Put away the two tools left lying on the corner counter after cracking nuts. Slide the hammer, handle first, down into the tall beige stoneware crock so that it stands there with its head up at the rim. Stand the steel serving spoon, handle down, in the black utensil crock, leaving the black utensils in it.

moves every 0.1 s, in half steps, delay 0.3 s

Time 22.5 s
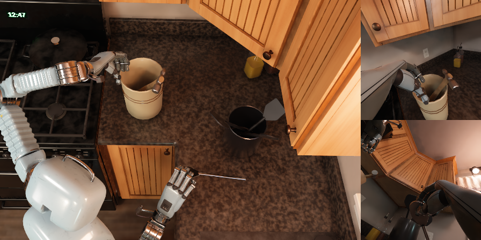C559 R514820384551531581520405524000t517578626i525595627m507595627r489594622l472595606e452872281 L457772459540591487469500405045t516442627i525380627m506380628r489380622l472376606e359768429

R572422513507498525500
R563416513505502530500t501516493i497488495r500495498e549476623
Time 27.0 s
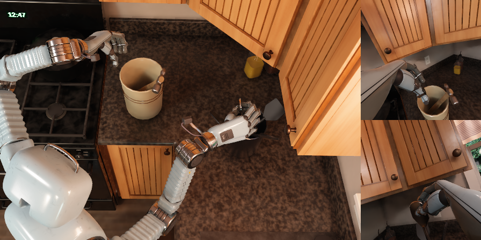C559 R561758415517543589593464500000t515578626i523595627m506595626r489592622l472595606e497818341 L457747459540591487469500405045t516442627i525380627m506380628r489380622l472376606e362747430

R514564501499500504500e516516456
R511556502e503516471
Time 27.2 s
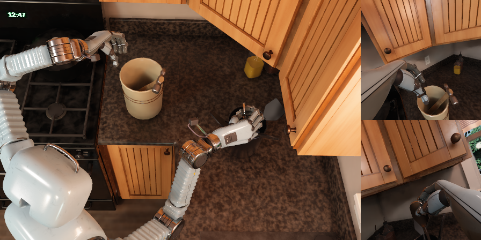C559 R565767417515543589596471498000t515578626i523595627m506595626r489592622l472595606e501820335 L457747459540591487469500405045t516442627i525380627m506380628r489380622l472376606e362747430

R507546503e500514476
R505536503e501510482
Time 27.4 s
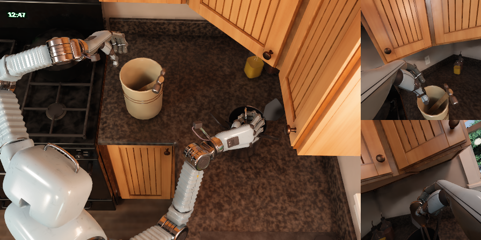C559 R567775417514544589596474498000t515578626i523595627m506595626r489592622l472595606e504821330 L457747459540591487469500405045t516442627i525380627m506380628r489380622l472376606e362747430

R504530501
R502524502500500502500
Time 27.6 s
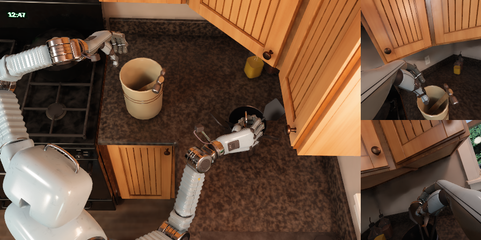C559 R568781418514544589597474498000t515578626i523595627m506595626r489592622l472595606e504823326 L457747459540591487469500405045t516442627i525380627m506380628r489380622l472376606e362747430

R502520502
hold
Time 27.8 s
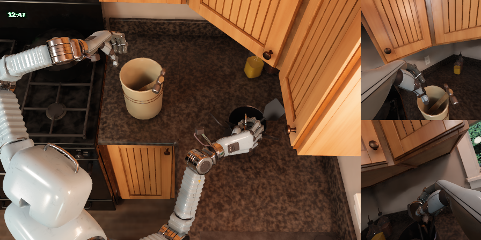C559 R569786418514544589597474498000t515578626i523595627m506595626r489592622l472595606e504825324 L457747459540591487469500405045t516442627i525380627m506380628r489380622l472376606e362747430

hold
hold
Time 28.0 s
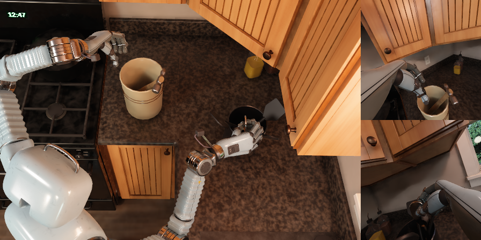C559 R569788418514544589597474498000t515578626i523595627m506595626r489592622l472595606e503826323 L457747459540591487469500405045t516442627i525380627m506380628r489380622l472376606e362747430

hold
R498500500
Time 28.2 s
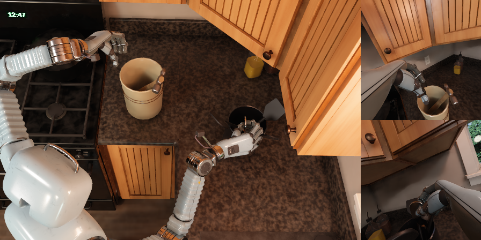C559 R570790419514544589597475498000t515578626i523595627m506595626r489592622l472595606e503826323 L457747459540591487469500405045t516442627i525380627m506380628r489380622l472376606e362747430

Rt500508497i500493497m500497499r500498500
Rt500501500i500499500m500499500r500499500
Rt500498499i500502500m500502500r500502500l500502500
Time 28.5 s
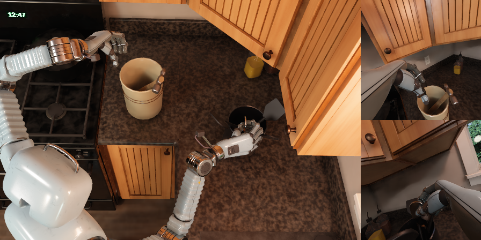C559 R570790418514544589597475498000t515578626i523595627m506595626r489592622l472595606e503826323 L457747459540591487469500405045t516442627i525380627m506380628r489380622l472376606e362747430

Rt500498499i500504500m500504500r500504500l500505500
Rt500493500i500514500m500509500r500509500l500513500
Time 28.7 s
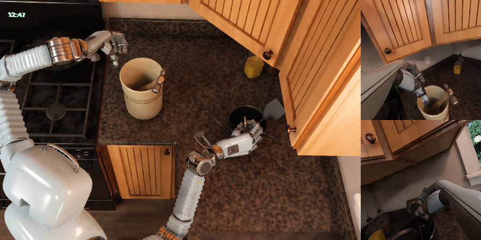C559 R569790419514544589597475498000t515578626i523595627m506595626r489592622l472595606e503826323 L457747459540591487469500405045t516442627i525380627m506380628r489380622l472376606e362747430

Rt501489501i500518500m500516501r500516500l500514501
Rt501489501i501512500m500514501r500513501l501513500
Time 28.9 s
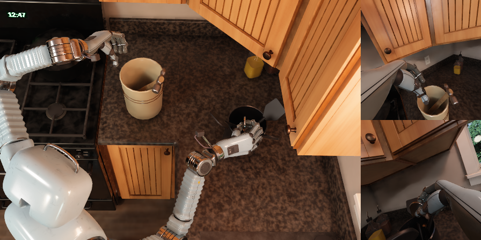C559 R570790419514544589597475498003t515576627i524596627m506595626r489593622l472595606e503826323 L457747459540591487469500405045t516442627i525380627m506380628r489380622l472376606e362747430

Rt500495500i501504500r500511500l500510499
Rt500500501l500506499
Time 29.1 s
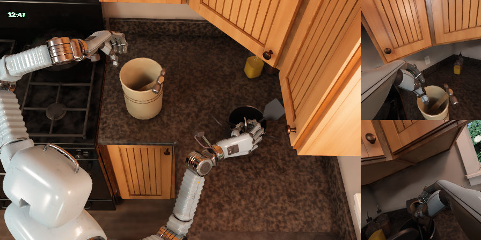C559 R569790419514544589597475498015t515572626i524605627m506602627r489600622l472604606e503826323 L457747459540591487469500405045t516442627i525380627m506380628r489380622l472376606e362747430

Rt500502500
Rt500501499
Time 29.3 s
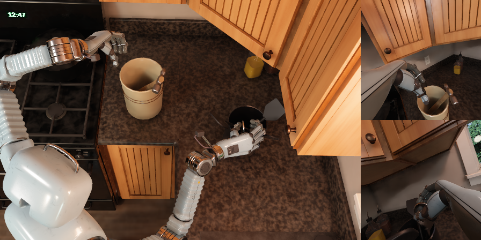C559 R569790419514544589597475498031t516565627i524614627m506612627r489609623l473612607e503826323 L457747459540591487469500405045t516442627i525380627m506380628r489380622l472376606e362747430

Rt500501498
Rt500500499
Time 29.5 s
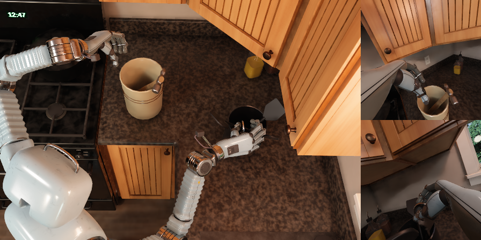C559 R570790419514544589597475498033t516564629i525613627m506613627r489613622l472616606e503826323 L457747459540591487469500405045t516442627i525380627m506380628r489380622l472376606e362747430

hold
hold
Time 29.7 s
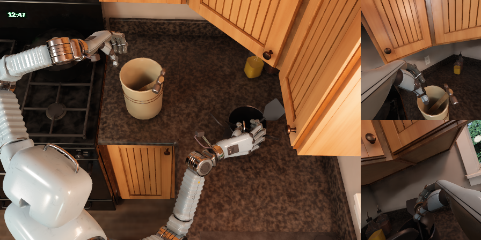C559 R570790419514544589597475498032t516565628i525613627m506613627r489614622l472616606e503826323 L457747459540591487469500405045t516442627i525380627m506380628r489380622l472376606e362747430

hold
hold
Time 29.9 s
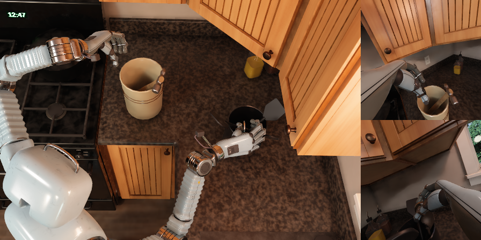C559 R570790419514544589597475498032t516565627i525613627m506613627r489614622l472616606e503826323 L457747459540591487469500405045t516442627i525380627m506380628r489380622l472376606e362747430

hold
R500486490t500489501i500511500m500511500r500511500l500509500
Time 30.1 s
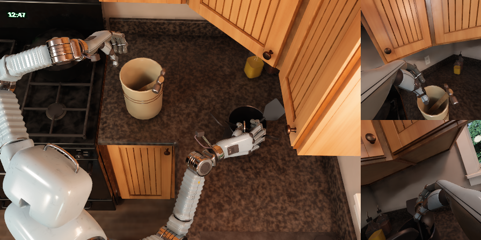C559 R570790419514544589597475498032t516565627i525613627m506613627r489614622l472616606e503826323 L457747459540591487469500405045t516442627i525380627m506380628r489380622l472376606e362747430

R498470478t500486501i500514500m500514500r500514500l500514500
R494460469
R490456459r500505500
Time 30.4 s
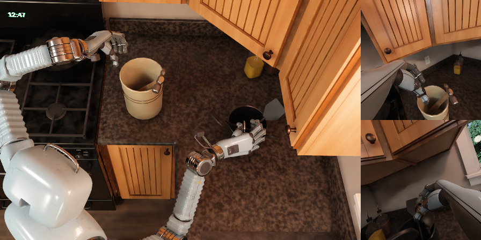C559 R570790419514544589597475498032t516565627i525613627m506613627r489614622l472616606e503826323 L457747459540591487469500405045t516442627i525380627m506380628r489380622l472376606e362747430

R486452448
R479450439e520496474
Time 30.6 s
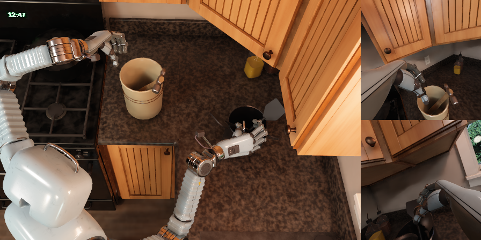C559 R570788417514544589597475497044t516559628i525619628m506619628r489620623l472622606e504826323 L457747459540591487469500405045t516442627i525380627m506380628r489380622l472376606e362747430

R472454434e519498470
R465460431
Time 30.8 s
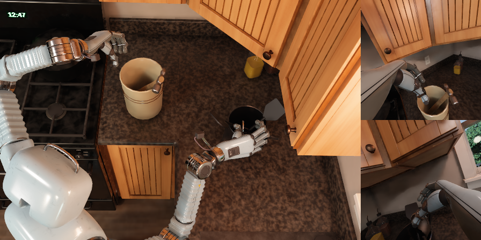C559 R568782412514544589597475497059t516552628i525627627m506627627r489627622l472630606e505825321 L457747459540591487469500405045t516442627i525380627m506380628r489380622l472376606e362747430

R462468436
R461478444
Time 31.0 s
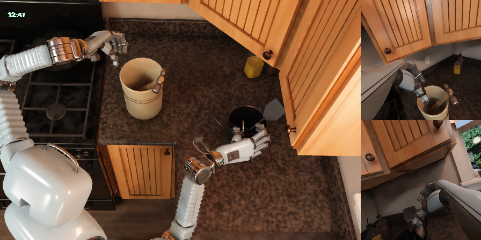C559 R566777406514544589597475497059t516551628i525627627m506627627r489628623l472630606e507825319 L457747459540591487469500405045t516442627i525380627m506380628r489380622l472376606e362747430

R465484452
R466488457
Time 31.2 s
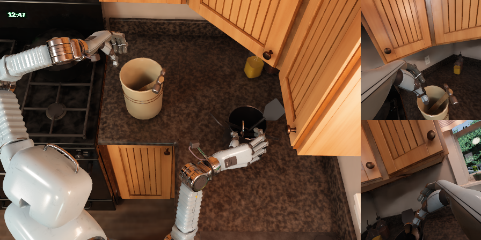C559 R564774400514544589597475497060t516551628i525627627m506627627r489628623l472630606e508825316 L457747459540591487469500405045t516442627i525380627m506380628r489380622l472376606e362747430

R471494465e503504483
R477496472
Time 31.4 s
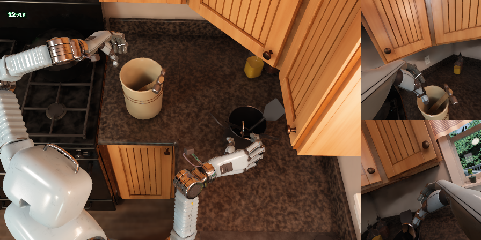C559 R559770393514544589597475497060t516551628i525627627m506627627r489628623l472630606e508826314 L457747459540591487469500405045t516442627i525380627m506380628r489380622l472376606e362747430

R487498484
hold
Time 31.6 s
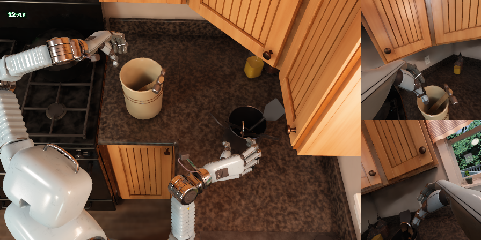C559 R554769387514544589597475497060t516551628i525627627m506627627r489628623l472630606e508827313 L457747459540591487469500405045t516442627i525380627m506380628r489380622l472376606e362747430

hold
hold
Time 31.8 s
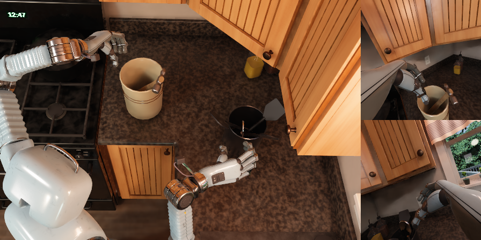C559 R552768384514544589597475497060t516551628i525627627m506627627r489628623l472630606e508827311 L457747459540591487469500405045t516442627i525380627m506380628r489380622l472376606e362747430

hold
hold
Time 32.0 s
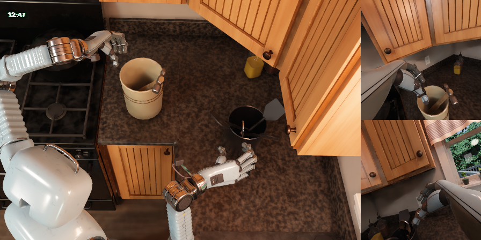C559 R551768383514544589597475497060t516551628i525627627m506627627r489628623l472630606e508827311 L457747459540591487469500405045t516442627i525380627m506380628r489380622l472376606e362747430

R498500500
hold
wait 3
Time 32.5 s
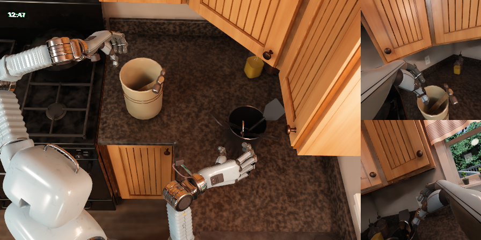C559 R551768383514544589597475498060t516551628i525627627m506627627r489628623l472630606e508827311 L457747459540591487469500405045t516442627i525380627m506380628r489380622l472376606e362747430

hold
hold
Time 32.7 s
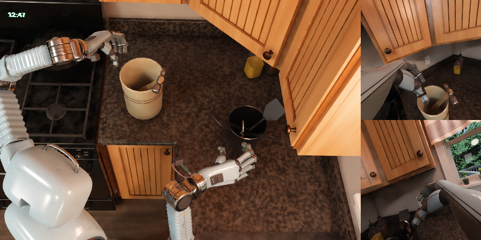C559 R551768383514544589597475498060t516551628i525627627m506627627r489628623l472630606e508827311 L457747459540591487469500405045t516442627i525380627m506380628r489380622l472376606e362747430

hold
hold
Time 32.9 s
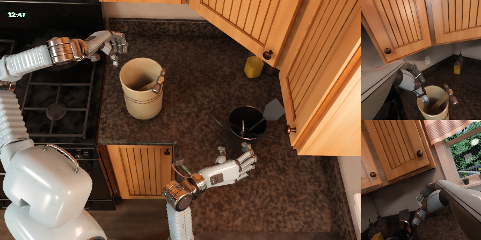C559 R551768383514544589597475498060t516551628i525627627m506627627r489628623l472630606e508827311 L457747459540591487469500405045t516442627i525380627m506380628r489380622l472376606e362747430

hold
hold
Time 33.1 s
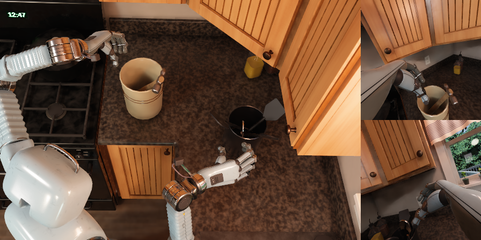C559 R551768383514544589597475498060t516551628i525627627m506627627r489628623l472630606e508827311 L457747459540591487469500405045t516442627i525380627m506380628r489380622l472376606e362747430

hold
hold
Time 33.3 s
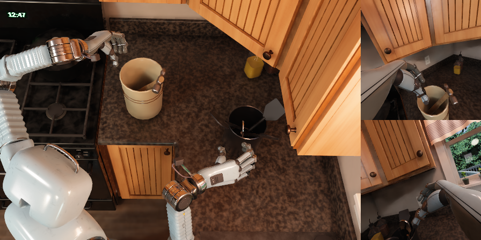C559 R551768383514544589597475498060t516551628i525627627m506627627r489628623l472630606e508827311 L457747459540591487469500405045t516442627i525380627m506380628r489380622l472376606e362747430

done
